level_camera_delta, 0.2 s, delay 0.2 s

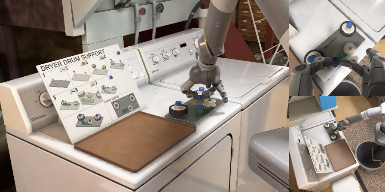R 204 490 1318, -4 85 52, 99 -2 12, 16, tips 0 -21 158, 30 97 176, 0 18 160, -30 97 176. Camera 579, -1 35 94, 100 3 0

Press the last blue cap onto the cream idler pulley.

R551508533501491500485t500508496i500500500m500488494r500500500
